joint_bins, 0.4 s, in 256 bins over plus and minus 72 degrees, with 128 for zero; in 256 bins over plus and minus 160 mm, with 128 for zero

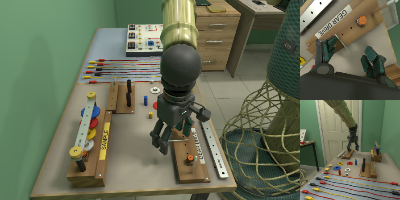R joints 111 1 64 88 -66 -66 -44, 690 235 55, 0 1 -100, 85 53 0, 81. Torso joints 550. Camera 817 577 499, -14 -75 -65, -98 18 1

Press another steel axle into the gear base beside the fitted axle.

123 131 134 127 121 122 67 53 128
